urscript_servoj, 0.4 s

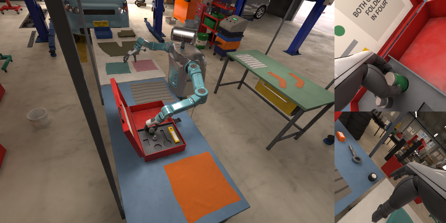R joints 49 65 -22 127 61 -77 31, 500 -290 218, 17 5 -98, 95 26 18, 96, tips 15 -12 123, 21 106 124, 4 106 125. L joints 86 77 -84 74 104 -48 -25, 536 536 95, -3 1 -100, -96 26 3, 35, tips 15 -19 124, 21 -67 125, 4 -69 125. Torso joints 258. Base. Camera 795 1274 1030, -33 -65 -68, -93 37 9
servoj([0.8513, 1.1352, -0.3804, 2.2201, 1.0621, -1.3384, 0.5379]) # right
rq_move(0) # right
set_thumb([0.015, -0.012, 0.123]) # right
set_index([0.021, 0.106, 0.124]) # right
set_middle([0.004, 0.106, 0.125]) # right
servoj([1.4927, 1.3478, -1.4728, 1.2834, 1.8072, -0.8459, -0.4414]) # left
rq_move(163) # left
set_thumb([0.015, -0.019, 0.124]) # left
set_index([0.021, -0.067, 0.125]) # left
set_middle([0.004, -0.069, 0.125]) # left
set_torso([0.258])
set_base([0.000, 0.000, 0.0000])

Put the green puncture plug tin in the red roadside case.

servoj([0.8516, 1.1343, -0.3813, 2.2194, 1.0614, -1.3390, 0.5374]) # right
servoj([1.4621, 1.4234, -1.5024, 1.4604, 1.6343, -0.6842, -0.3066]) # left
rq_move(204) # left
set_thumb([0.016, -0.040, 0.119]) # left
set_index([0.020, -0.054, 0.121]) # left
set_middle([0.004, -0.064, 0.123]) # left
set_base([0.000, 0.000, -0.0001])
